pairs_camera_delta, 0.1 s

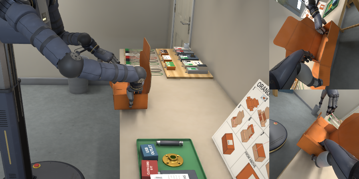R -17 80 1437, -1 93 37, -14 -36 92, 3, tips 18 50 119, 22 68 124, 4 68 123, -12 68 121, -28 70 110. L -134 -98 1637, 29 79 54, -83 -8 56, 79, tips 15 -1 124, 20 -97 125, 4 -92 126, -12 -92 122, -27 -93 108. Base. Camera 1505, 3 -92 -40

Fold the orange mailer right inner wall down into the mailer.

R: position x=+0 y=+15 z=+7 rotation rx=-1.3 ry=+0.1 rz=+0.4 grip=-3 thumb thumb_x=+3 thumb_y=+27 thumb_z=-17 index index_x=-1 index_y=-19 index_z=-6 middle middle_x=+0 middle_y=-7 middle_z=-2 ring ring_x=+0 ring_y=-4 ring_z=-1 little little_x=+0 little_y=+0 little_z=+0 | L: position x=-28 y=-10 z=+16 rotation rx=-4.3 ry=-7.7 rz=-2.5 grip=-3 thumb thumb_x=+0 thumb_y=+0 thumb_z=+0 index index_x=+1 index_y=+5 index_z=+0 middle middle_x=+0 middle_y=+0 middle_z=-1 ring ring_x=+0 ring_y=+0 ring_z=+0 little little_x=+0 little_y=-2 little_z=+0 | base forward=+0 left=+0 turn_left=+0.0
